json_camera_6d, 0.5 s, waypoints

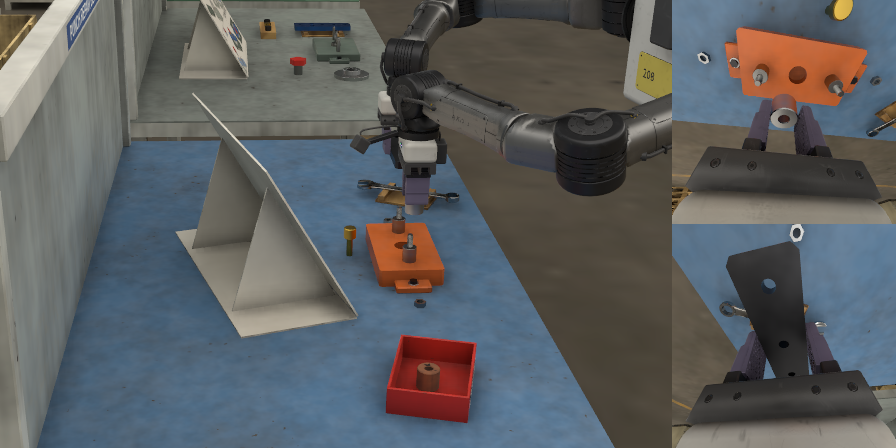R 129 -153 2046, -2 92 40, -100 2 -9, 50. L 134 -53 1781, -1 92 39, -5 -39 92, 31. Base. Camera 787, 2 -92 -39
{"right": {"position": [0.129, -0.153, 2.046], "rotation": [0.092, 0.396, -0.914, -0.996, 0.017, -0.093], "gripper": 0.050}, "left": {"position": [0.134, -0.053, 1.781], "rotation": [-0.998, 0.007, -0.055, -0.053, -0.395, 0.917], "gripper": 0.031}, "base": [0.000, 0.000, 0.000]}

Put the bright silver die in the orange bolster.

{"right": {"position": [0.129, -0.156, 2.045], "rotation": [0.090, 0.395, -0.914, -0.996, 0.015, -0.092], "gripper": 0.040}, "left": {"position": [0.119, 0.004, 1.830], "rotation": [-0.997, 0.017, -0.080, -0.080, -0.395, 0.915], "gripper": 0.000}, "base": [0.000, 0.000, 0.000]}
